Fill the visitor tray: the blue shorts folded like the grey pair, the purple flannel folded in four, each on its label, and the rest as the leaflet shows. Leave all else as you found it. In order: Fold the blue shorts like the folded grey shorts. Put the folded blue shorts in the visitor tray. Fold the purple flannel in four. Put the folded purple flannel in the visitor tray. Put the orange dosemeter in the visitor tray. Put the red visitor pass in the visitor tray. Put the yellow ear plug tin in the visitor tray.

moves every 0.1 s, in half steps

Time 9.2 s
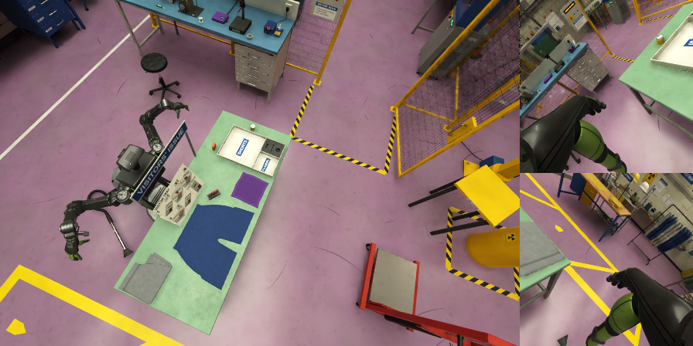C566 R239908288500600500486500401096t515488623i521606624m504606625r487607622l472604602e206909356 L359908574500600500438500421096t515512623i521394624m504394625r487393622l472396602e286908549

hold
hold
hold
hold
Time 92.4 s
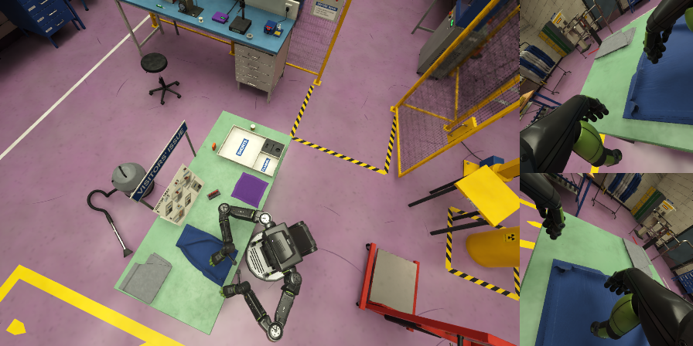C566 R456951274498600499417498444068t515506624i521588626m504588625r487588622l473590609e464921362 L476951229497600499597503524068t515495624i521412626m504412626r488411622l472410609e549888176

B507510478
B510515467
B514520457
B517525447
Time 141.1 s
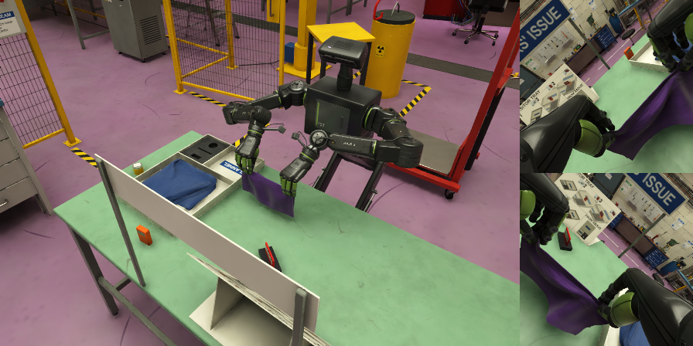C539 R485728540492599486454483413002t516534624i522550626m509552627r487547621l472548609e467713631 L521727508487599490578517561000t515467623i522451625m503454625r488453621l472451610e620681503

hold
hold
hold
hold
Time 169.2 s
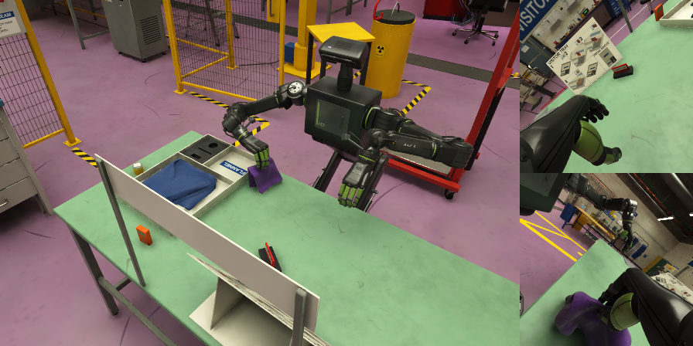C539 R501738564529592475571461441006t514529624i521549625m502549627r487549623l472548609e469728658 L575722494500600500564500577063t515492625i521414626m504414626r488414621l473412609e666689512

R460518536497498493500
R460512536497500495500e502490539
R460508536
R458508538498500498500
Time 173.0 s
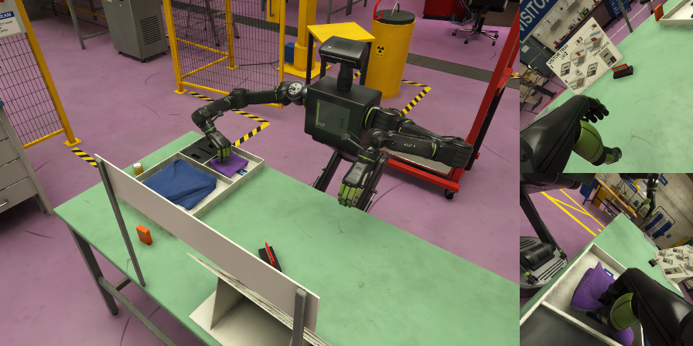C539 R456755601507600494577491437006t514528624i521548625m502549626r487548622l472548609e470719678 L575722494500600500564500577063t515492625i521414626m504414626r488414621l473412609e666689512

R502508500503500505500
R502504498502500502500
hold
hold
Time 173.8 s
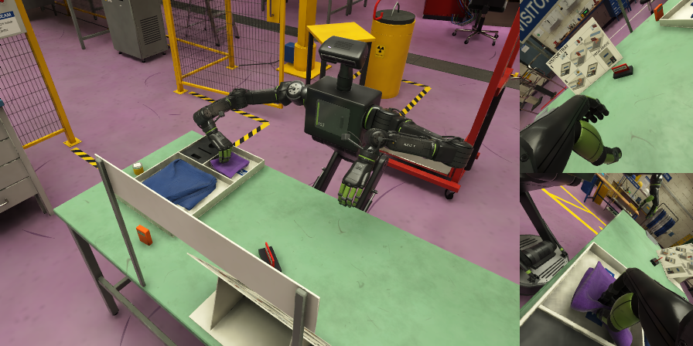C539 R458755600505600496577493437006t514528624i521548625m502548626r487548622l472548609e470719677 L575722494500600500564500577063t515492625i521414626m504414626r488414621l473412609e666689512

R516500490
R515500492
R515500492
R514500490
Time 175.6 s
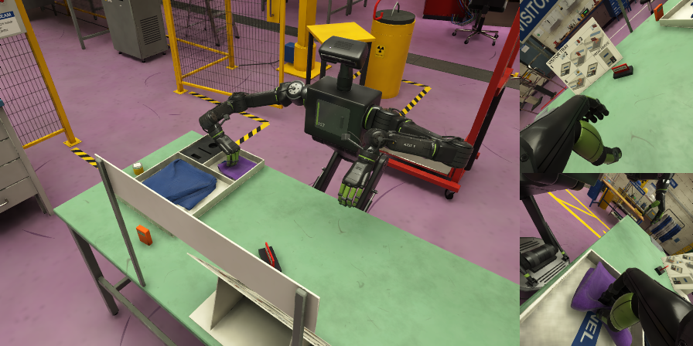C539 R466756593506600496582493443006t515528624i521548625m502548626r487548622l472548609e470722672 L575722494500600500564500577063t515492625i521414626m504414626r488414621l473412609e666689512

R516500488500492500500
R518500489500492500500
R518500489500492500500
R516500490500494500500
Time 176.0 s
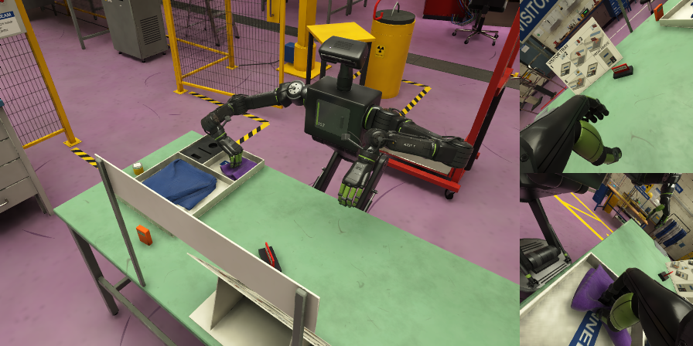C539 R470756590506600496585493447006t515528624i521548625m502548626r487548622l472548609e469724669 L575722494500600500564500577063t515492625i521414626m504414626r488414621l473412609e666689512

R513500492500494500500
R511500494
R509500495500496500500
hold
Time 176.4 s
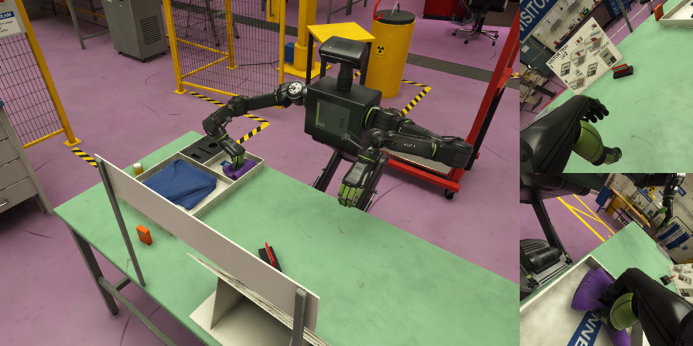C539 R472756589506600497586493450006t515528624i521548625m502548626r487548622l472548609e469724667 L575722494500600500564500577063t515492625i521414626m504414626r488414621l473412609e666689512

hold
R502500500
hold
Rt504539483l500501500
Rt503529490i499492496m502498497r499508501l497508502
R502498500t500504499i500516502m501518501r499520502l497520503
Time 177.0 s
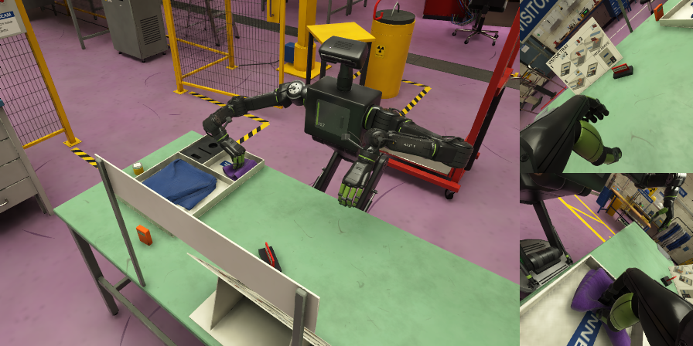C539 R472756588506600497587493450006t515528624i521548625m502549626r487549622l472550610e469724667 L575722494500600500564500577063t515492625i521414626m504414626r488414621l473412609e666689512

R500496500498500500500t500485500i500531501m501528500r500533500l500532500
R496496501t499479501i500531500m501528500r500524500l501524499
R491496503500502500500t500479500i498525497m502520498r502512498l503516498
R491494503t500492500i498517497m503517497r502509498l502508498
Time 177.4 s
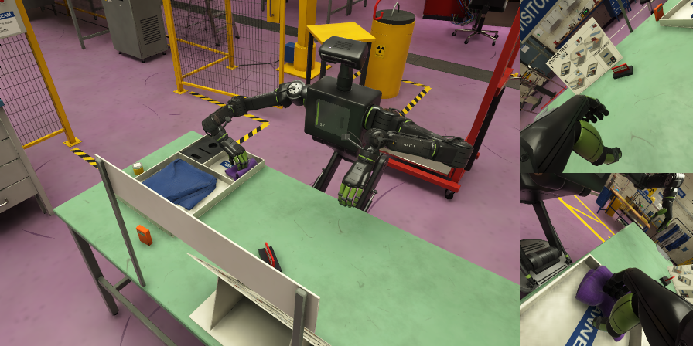C539 R471755589507600496586492450053t515511625i521581625m504579626r487579623l471581610e469724667 L575722494500600500564500577063t515492625i521414626m504414626r488414621l473412609e666689512

R491494503500504502500i498512497m502513497r501508498
R489494504500504502500t500501500i500505499m501510498r500505499
R489492506500504500500t500501500i501498501m500505500r499500500
R487492506500504500500i501493502m500501501
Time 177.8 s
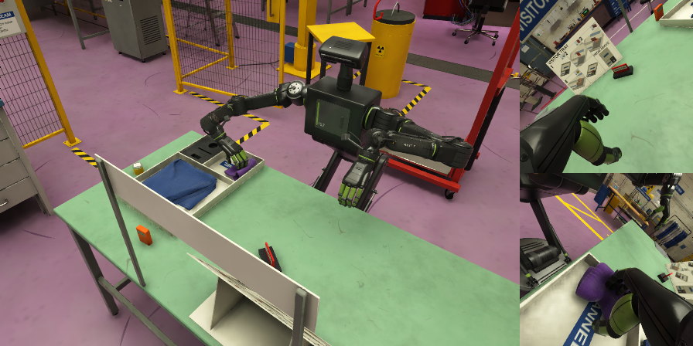C539 R469754589506600496585493448066t515510625i520590623m506591623r488585621l473586609e469724668 L575722494500600500564500577063t515492625i521414626m504414626r488414621l473412609e666689512

R487494506500504500500i501493502m499498501r500498501
R487494508500504500500m499494502
R487492508500504500500m499493502
R485490508500504500500i500499500m499494501
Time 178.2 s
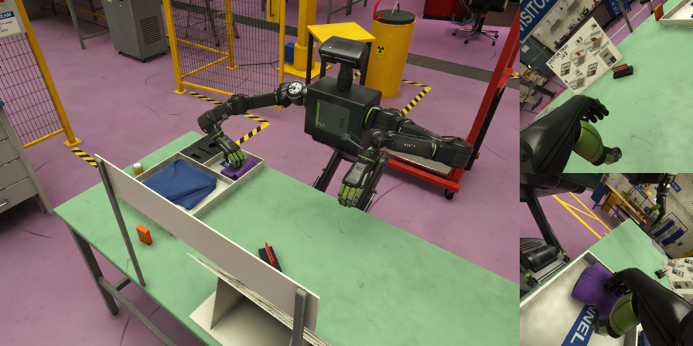C539 R465753591506600496583493445060t515510625i521583625m505586625r488583622l473586609e469723669 L575722494500600500564500577063t515492625i521414626m504414626r488414621l473412609e666689512

R485488508
R487486508500504500500
R487482508
R486476510500504500500
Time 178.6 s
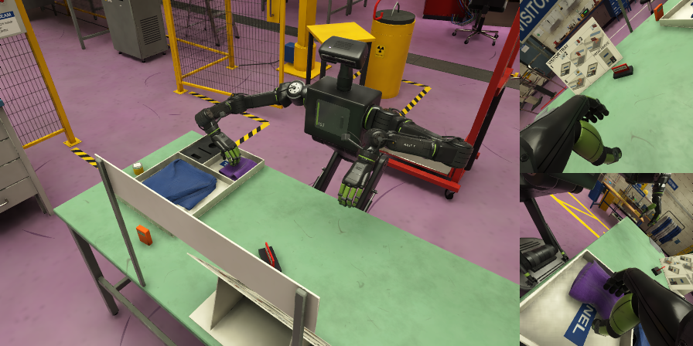C539 R462751592506600496582493443058t515510625i521583625m504583625r488583622l473586609e468721669 L575722494500600500564500577063t515492625i521414626m504414626r488414621l473412609e666689512

R487468508500504500500
R487462508500504502500
R487454508500504502500
R487446508500504500500
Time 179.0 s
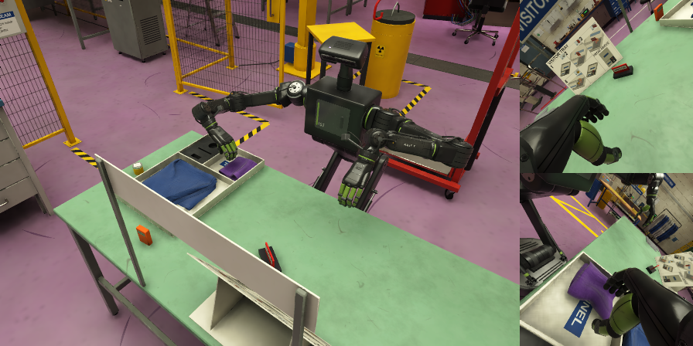C539 R459743594505600495580493441058t515510625i521583625m504583625r488583622l473586609e468719669 L575722494500600500564500577063t515492625i521414626m504414626r488414621l473412609e666689512

R489444506
R491444505500504500500e492478489
R491446505500504500500e493476493
R491452505500504500500
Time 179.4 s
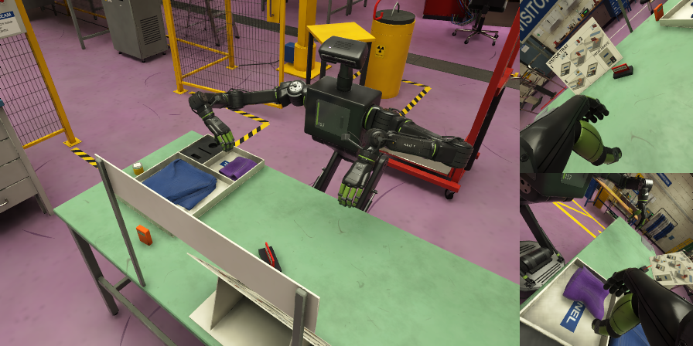C539 R456731595506600495579493439058t515510625i521583625m504583625r488583622l473586609e466714667 L575722494500600500564500577063t515492625i521414626m504414626r488414621l473412609e666689512

R493462503500504500500
R496472499
R498484500500502500500
hold
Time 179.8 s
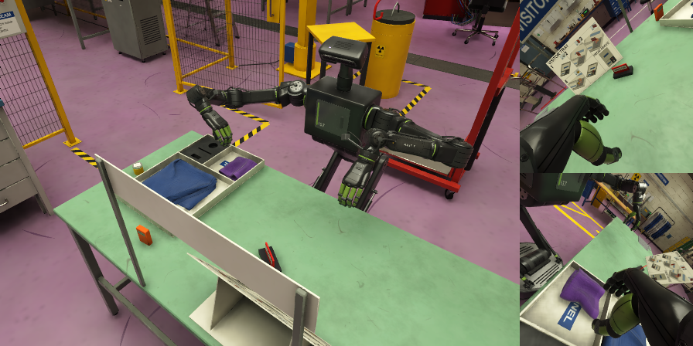C539 R455726595506600495577492437058t515510625i521583625m504583625r488583622l473586609e465712665 L575722494500600500564500577063t515492625i521414626m504414626r488414621l473412609e666689512

R500496502
hold
R502498500t500495500i500506500m500506500r500506500l500505500
R508504499
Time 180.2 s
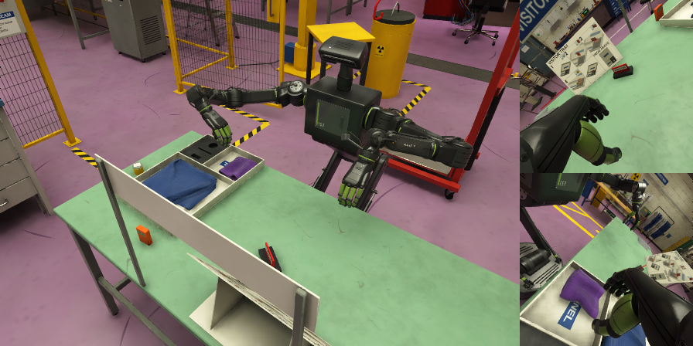C539 R455725595506600495577492437060t515509625i521584625m504584625r488585622l472587609e465712665 L575722494500600500564500577063t515492625i521414626m504414626r488414621l473412609e666689512

R514510498
R521514497i500501500m500501500
R525518496498500498500
R525522496
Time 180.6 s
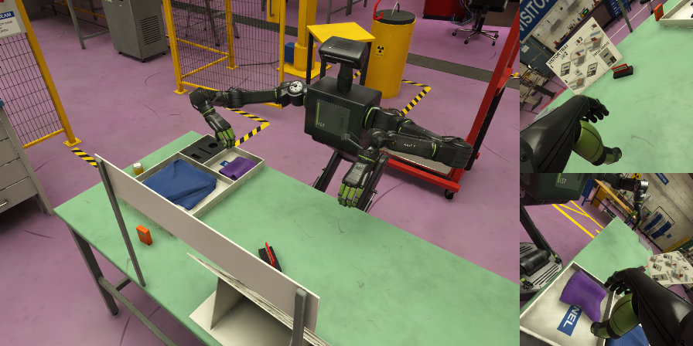C539 R458729594506600495577492437068t515505625i521589625m504589625r488589622l472591609e466714667 L575722494500600500564500577063t515492625i521414626m504414626r488414621l473412609e666689512

R525524496
R525522496
R523522495498500498500
R521524495
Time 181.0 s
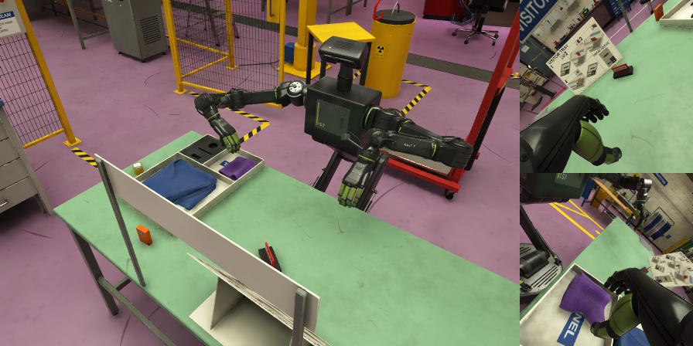C539 R463734592507600494577491437068t515505625i521588625m504589625r488589622l472591609e467716670 L575722494500600500564500577063t515492625i521414626m504414626r488414621l473412609e666689512

R519526497
R519526497
R521526497
R519526495
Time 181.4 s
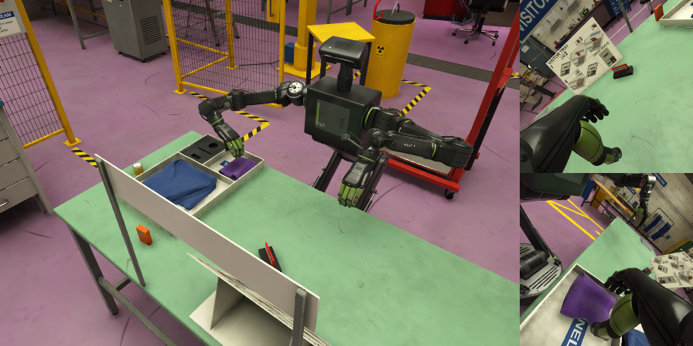C539 R467740591507600494577490437068t515505625i521588625m504589625r488589622l472591609e468718672 L575722494500600500564500577063t515492625i521414626m504414626r488414621l473412609e666689512

R517526495498502500500
R515528496
R512530500500500500500
R506532501
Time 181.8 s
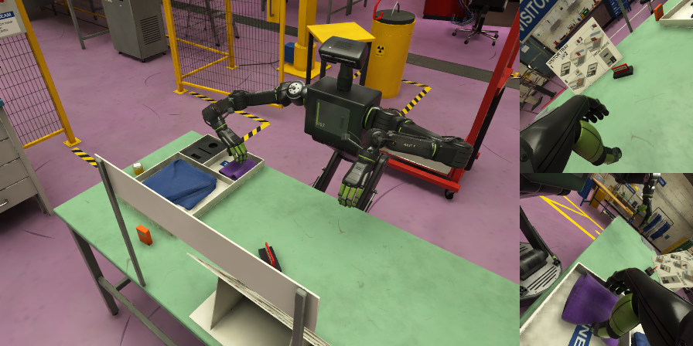C539 R470747590508599494577490436068t515505625i521588625m504589625r488589622l472591609e469720674 L575722494500600500564500577063t515492625i521414626m504414626r488414621l473412609e666689512

R502532500
R500532500
R502530502
R502528502
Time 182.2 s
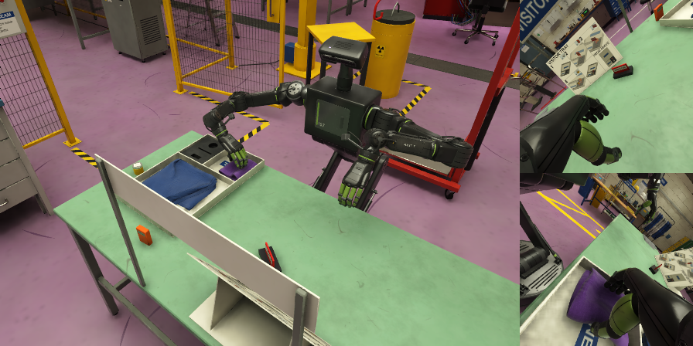C539 R471754590508599494577490437068t515505625i521588625m504589625r488589622l472591609e470722675 L575722494500600500564500577063t515492625i521414626m504414626r488414621l473412609e666689512

R500526502
R500520502
R500514500
R500508500
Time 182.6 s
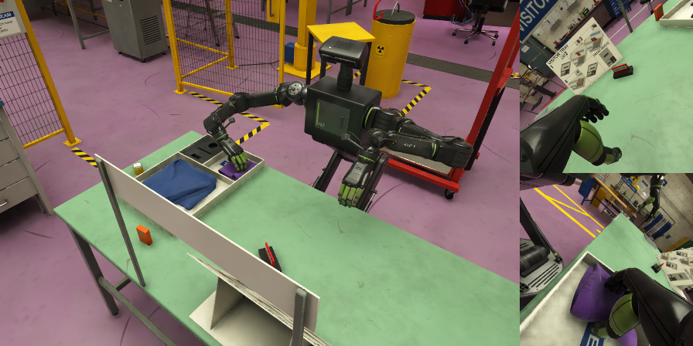C539 R470758591508599493577490437069t515505625i521589625m504589625r488589622l472591609e471723675 L575722494500600500564500577063t515492625i521414626m504414626r488414621l473412609e666689512

hold
hold
R497502504
R495500507
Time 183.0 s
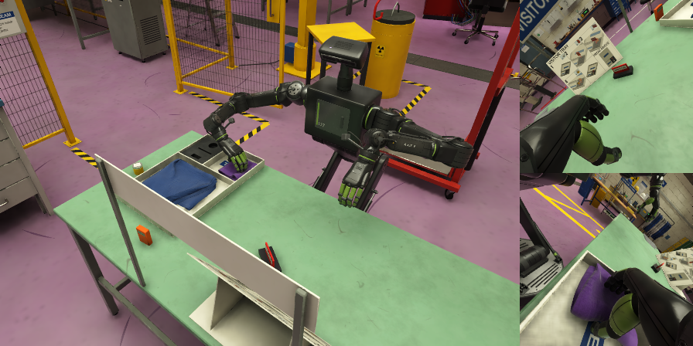C539 R470758591508599493577489437069t515505625i521589625m504589625r488590622l472591609e471723675 L575722494500600500564500577063t515492625i521414626m504414626r488414621l473412609e666689512

R490500511
R486502512
R484502514
R483502516r500499499
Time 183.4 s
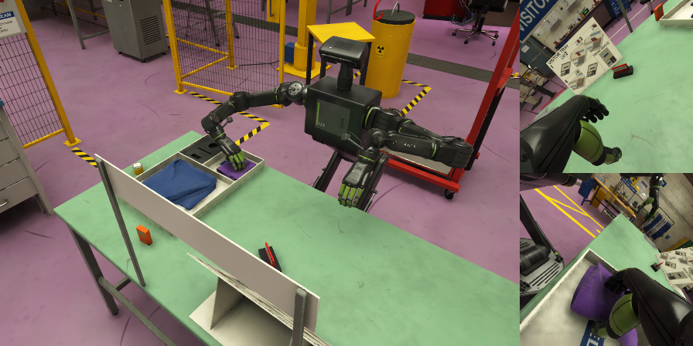C539 R467758593508599493577489437070t515505625i521590625m504590625r488590622l472591609e471723676 L575722494500600500564500577063t515492625i521414626m504414626r488414621l473412609e666689512

R483502516i499498501
R485500516m501498501
R488500514e499490506
R488500510i500497500r500500501e499490506
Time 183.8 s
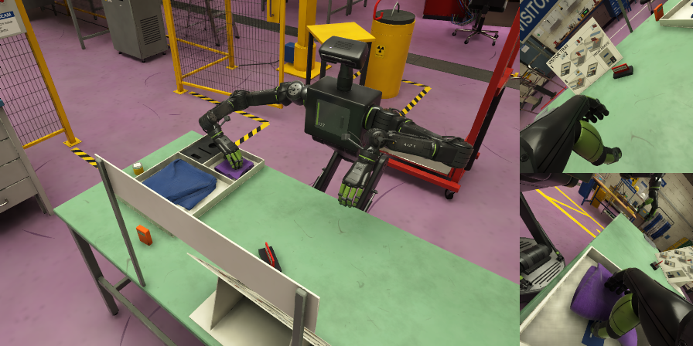C539 R464758596508599493577489437070t515505625i520590626m504590626r488589621l472591609e471721678 L575722494500600500564500577063t515492625i521414626m504414626r488414621l473412609e666689512

R493496507
R497488504
R502478500i500500499r500497500l500497500
R504470499t500505500i500499500m499498499r500496500l500496500
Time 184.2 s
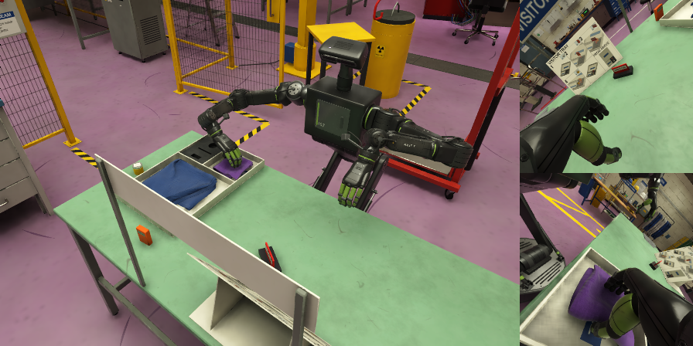C539 R464755596508599493577490436068t515505625i521588625m505588626r488587622l473588609e471720678 L575722494500600500564500577063t515492625i521414626m504414626r488414621l473412609e666690512

R507466497t501510500i500497500m499497499r500496500l500496500
R507466497t500499500i500501500m499501500r500503500l500502500
R507472495m500502500l500502500
R507478495
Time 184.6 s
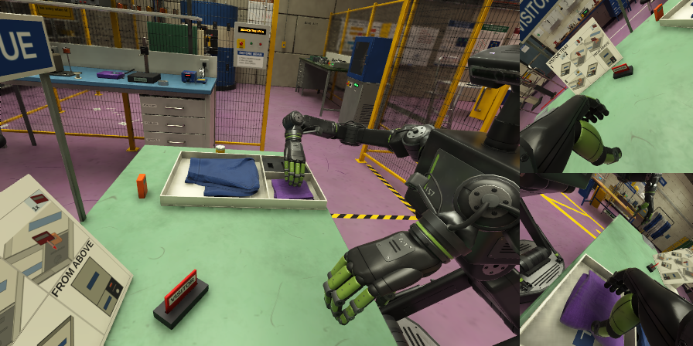C527 R544614466501599490506490401067t515506625i521588625m504588625r488589622l473588609e607584519 L546587317500600500600500506063t515492625i521414626m504414626r488414621l473412609e622555263

R504488495l500501500
Rl500501500
hold
R500498500l500501500
hold
R502504493503500500500
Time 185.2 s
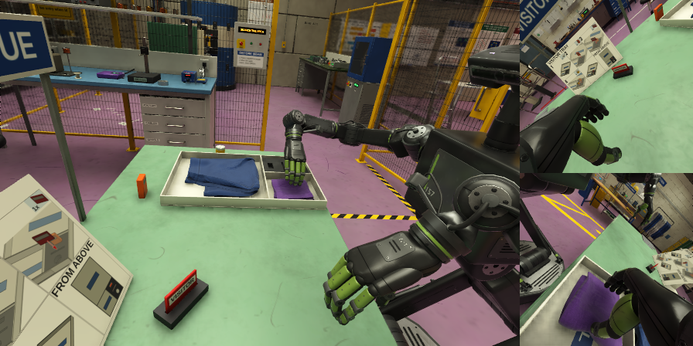C527 R544613466501599490506490401069t515505625i521589625m504588625r488589622l472591609e607584519 L546587317500600500600500506063t515492625i521414626m504414626r488414621l473412609e622555263

R502510486506500501500
R502516483508500501500
R500520487508500501500
R502524493508500501500
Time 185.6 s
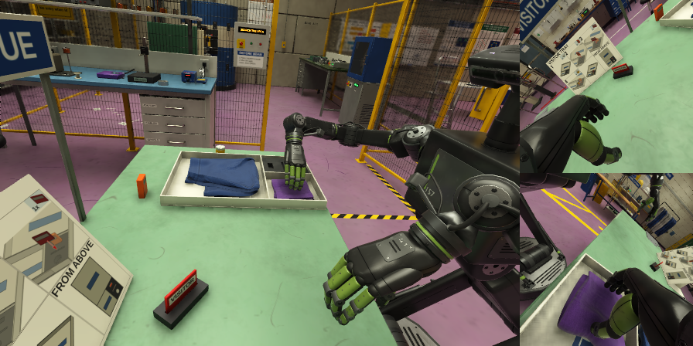C527 R544617463500600495506495400069t515505625i521589625m504588625r488589622l472591609e605585518 L546587317500600500600500506063t515492625i521414626m504414626r488414621l473412609e622555263

R502526499
R501522502503500500500
R502520503
R501516504
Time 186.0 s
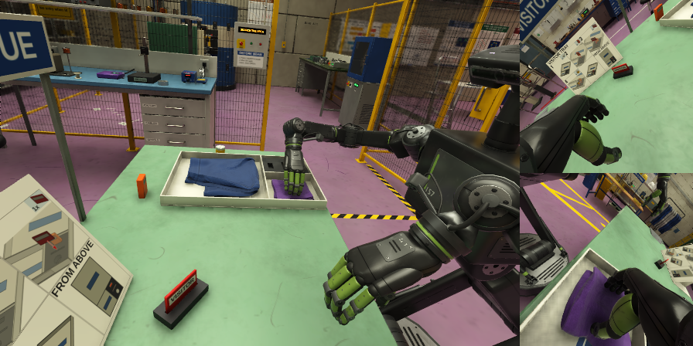C527 R544622463500600498507498400069t515505625i521589625m504589625r488589622l472591609e606586517 L546587317500600500600500506063t515492625i521414626m504414626r488414621l473412609e622555263

R501512504
hold
Ri501499500
R500498503
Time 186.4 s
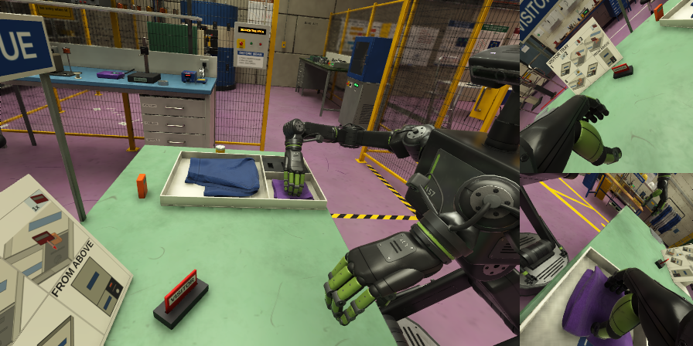C527 R544622464500600498506498400069t514505624i521589625m504589625r488589622l472591609e606586518 L546587317500600500600500506063t515492625i521414626m504414626r488414621l473412609e622555263

R500486503
R497468502497502500500t501500499
R494450502496504501500
R490438500494508499500t501500500
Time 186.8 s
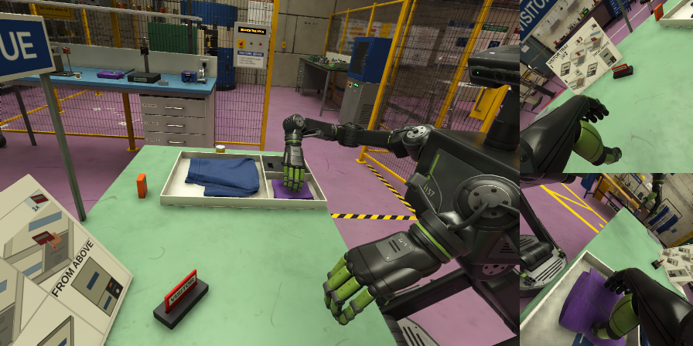C527 R543616464500600496505496400069t515505624i522589625m504588625r488589622l472591609e605585518 L546587317500600500600500506063t515492625i521414626m504414626r488414621l473412609e622555263

R484430499494512499500t500500501
R479428499496516501500i499500500
R474430500496518501500
R471438502496520501500
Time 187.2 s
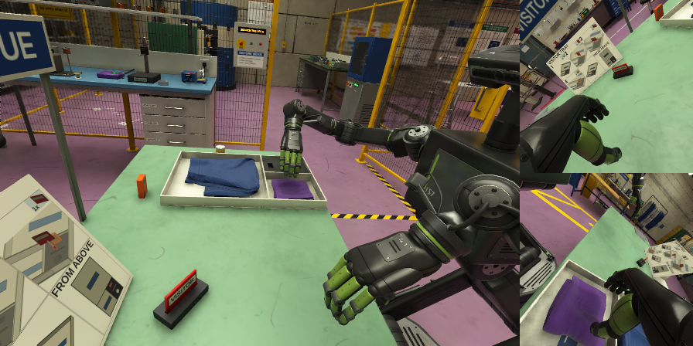C527 R539602464499600493494493400069t515505625i521589625m504588625r488589622l472591609e601582516 L546587317500600500600500506063t515492625i521414626m504414626r488414621l473412609e622555263

R470450503496522501500
R481470502497514500500
hold
hold
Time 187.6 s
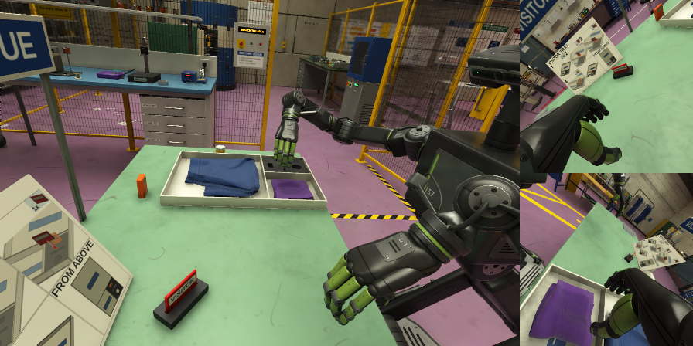C527 R534595464499600491484491402069t515505625i521589625m504588625r488589622l472591609e598581515 L546587317500600500600500506063t515492625i521414626m504414626r488414621l473412609e622555263

R503500500
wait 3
R503498500
hold
R503498500
hold
hold
B503498503
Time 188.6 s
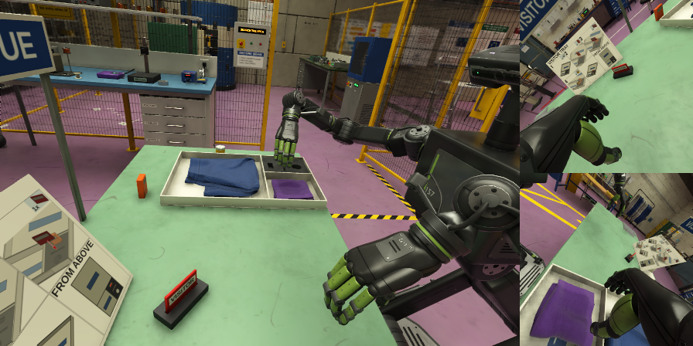C527 R534595464498600491484491402069t515505625i521589625m504588625r488589622l472591609e599581515 L546587317500600500600500506063t515492625i521414626m504414626r488414621l473412609e622555263

B513494512
B526488524
B539483536
B549479544
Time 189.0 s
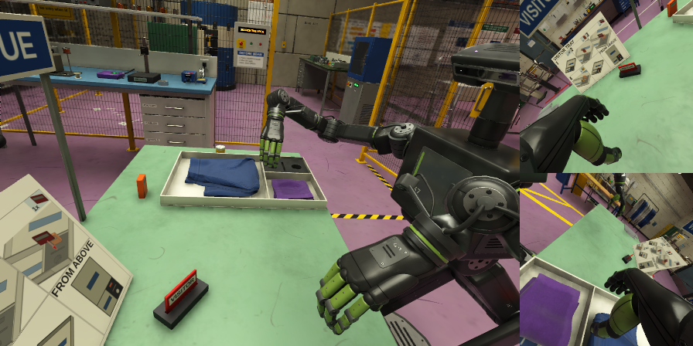C527 R517595459499600491492491401069t515505625i521589625m504588625r488589622l472591609e581581515 L541586313499600500599501514063t515492625i521414626m504414626r488414621l473412609e620555265

B554477549
B554477549
B549478546
B541482538
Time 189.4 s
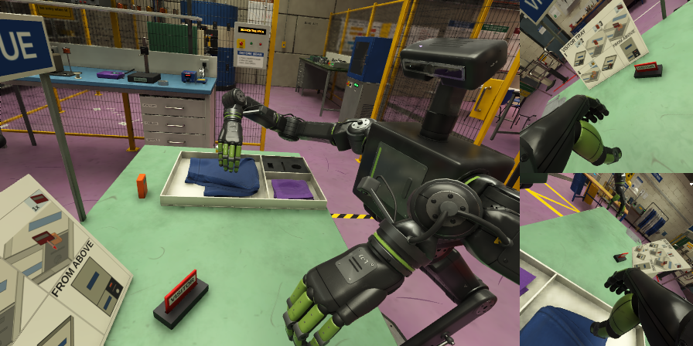C527 R484596447501600491506491401069t515505625i521589625m504588625r488589622l472591609e541581512 L528587307500600500596500528063t515492625i521414626m504414626r488414621l473412609e615555270

B529487528
B516493515
hold
hold
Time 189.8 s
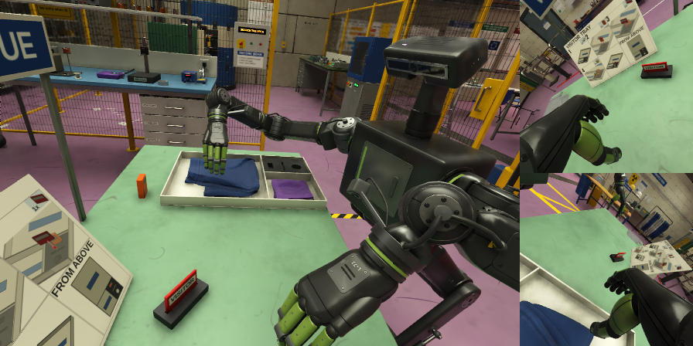C527 R477595443501600491510491401069t515505625i521589625m504588625r488589622l472591609e526580509 L527586304500600500595500532063t515492625i521414626m504414626r488414621l473412609e614555271

hold
hold
hold
hold
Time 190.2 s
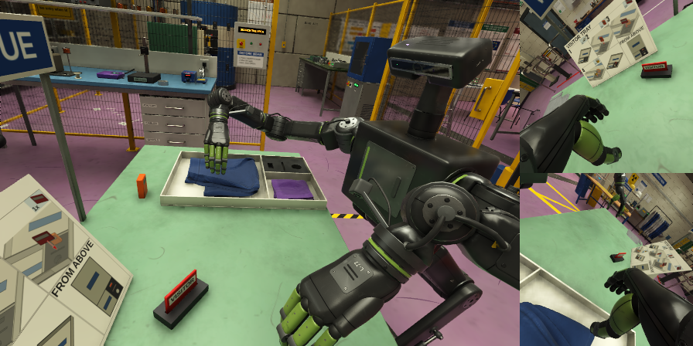C527 R477595443501600491510491401069t515505625i521589625m504588625r488589622l472591609e526581509 L527587304500600500595500532063t515492625i521414626m504414626r488414621l473412609e614555271

hold
hold
hold
Rt500498500i501503501m500501500r500498500
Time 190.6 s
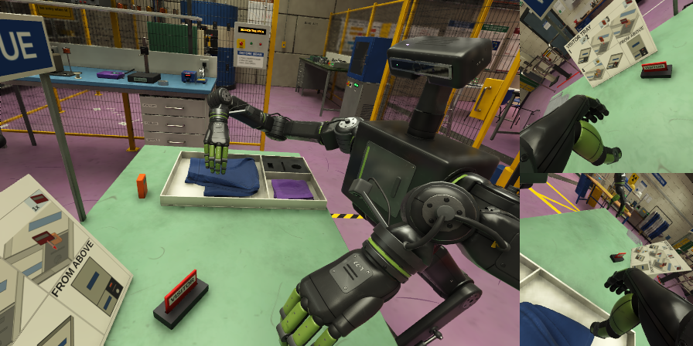C527 R477595443501600491510491401069t515505625i521589625m504588625r488589622l472591609e526581509 L527587304500600500595500532063t515492625i521414626m504414626r488414621l473412609e614555271

Rt500493500i501508501m501506501r500484496l501493502
Rt500487499i502510500m501512500r501463481l504467498
Rt500485498i502513498m502515500r502455458l507449477
Rm502512499r502470453l505459456
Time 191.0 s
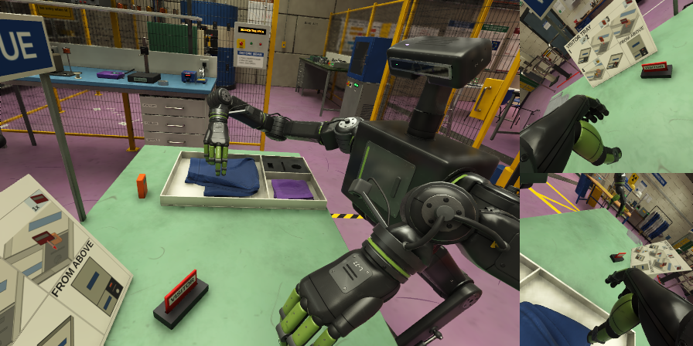C527 R477595443501600491510491401096t515491624i523602625m505602626r489545591l478546597e526581509 L527587304500600500595500532063t515492625i521414626m504414626r488414621l473412609e614555271

Ri501506499r501489468l502482458
Rr501498488l500499475
Rr500500498l500501492
Rr500500498l501500498
Rr500500498l501500498
Rr500500498
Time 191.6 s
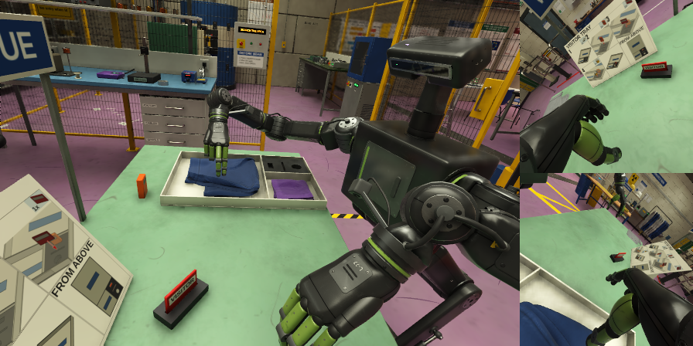C527 R477595443501600491510491401096t515488623i524606624m507606625r490540568l479538562e526581509 L527587304500600500595500532063t515492625i521414626m504414626r488414621l473412609e614555271

Rr500500498
Rr500500498l500500499
Lt500503500i501496501m500498500r500504500
Rl500501499 Lt500510500i501491501m501492500r500519493l502514501
Lt500516499i502484499m501485500r501540473l505539491
Lt500517498i502485498m502483500r502539455l507549466
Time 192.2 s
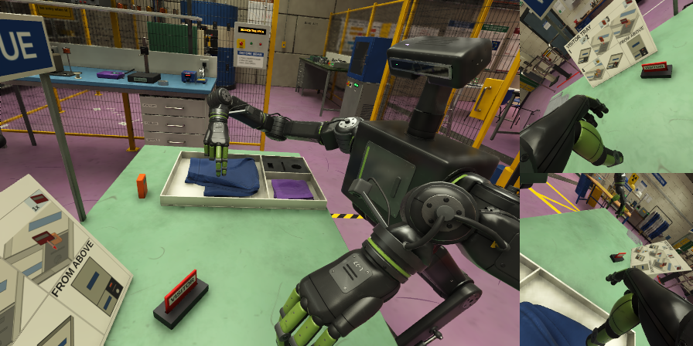C527 R477595443501600491510491401096t515488623i524606624m507606625r490540566l479539560e526581509 L527587304500600500595500532081t515501625i522404626m505406626r488437612l475430610e614555271

Lm501487499r502523455l504532453
Lr501506472l501510462
Ll500499484
Lr500500498l500498495
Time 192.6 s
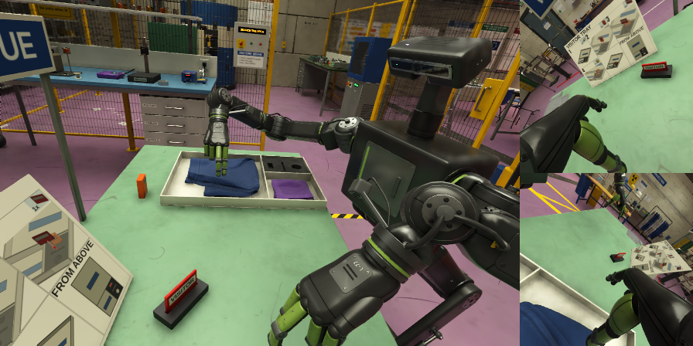C527 R477595443501600491510491401096t515488623i524606624m507606625r490540566l479539560e526581509 L527587304500600500595500532096t515512623i524394624m506394625r490459567l479462562e614555271

Lr500500499l500499497
Ll500500498
Ll500500499
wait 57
R493498501500508500500t500516501i500490501m500488500 L491498507500504500500t500484501i500511501m500512500
R483498501500516500500t500517501i500488501m500487500 L479498516500510500500t500483501i500512501m500513500
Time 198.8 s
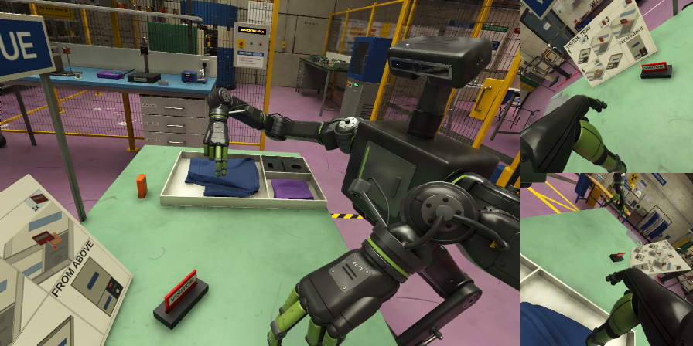C527 R477595443501600491508491401096t515491624i523603625m507604625r490540566l479539560e526581509 L526587304500600500595500531096t515509624i524397625m506396625r490460566l478461560e613554271

R471498502502524499500t500515500i500487500m500487500 L468500525500514500500t500485501i500513500m500513500
R466498501502528499500t500513500i500489500m500488500 L461502528500516500500t500487500i500511499m500513500
R463498501500532500500t500513500i500488500m500488500 L459502529500518500500t500486500i500512500m500512500
R461498502501532502500t500508500i500488500m500488500 L459502529500520500500t500487500i500513500m500512500
